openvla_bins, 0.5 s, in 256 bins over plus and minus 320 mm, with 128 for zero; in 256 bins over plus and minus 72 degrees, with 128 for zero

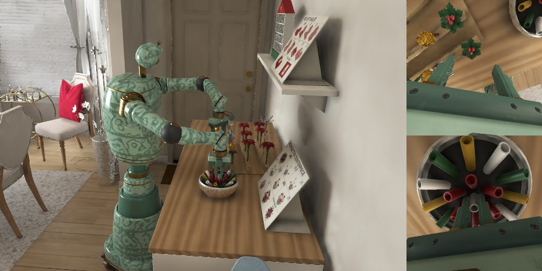R 80 211 1684, -2 94 35, 99 6 -9, 15. L 84 11 1857, -1 94 35, -72 23 -65, 71. Base. Camera 1691, 2 -94 -35

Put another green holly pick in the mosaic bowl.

128 130 128 128 128 128 0 130 146 137 128 128 129 165 128 128 128
